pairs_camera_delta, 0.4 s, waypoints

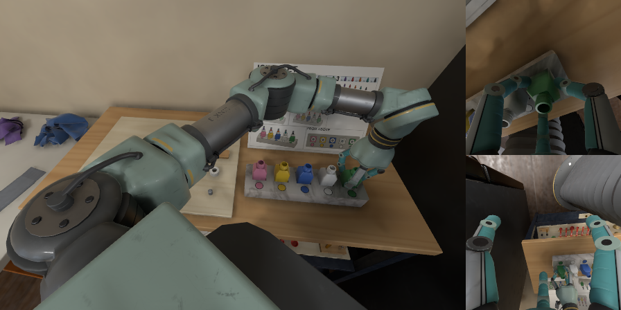R 395 191 203, 0 66 75, -76 -49 43, 142, tips 0 -82 147, 71 41 147, -71 41 147. L 353 65 565, 0 66 75, 99 8 -7, 43, tips 0 28 146, 27 -16 146, -26 -16 147. Base. Head 41 49. Camera 1402, 0 -66 -75

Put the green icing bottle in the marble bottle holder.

R: position x=+0 y=+0 z=+0 rotation rx=-0.1 ry=+0.0 rz=+0.0 | L: position x=+0 y=-1 z=-1 grip=+3 thumb thumb_x=+0 thumb_y=+2 thumb_z=+0 index index_x=+2 index_y=-1 index_z=+0 middle middle_x=-1 middle_y=-1 middle_z=+0 | base forward=+0 left=+0 turn_left=+0.0 | head pan=-0.1 tilt=+0.0
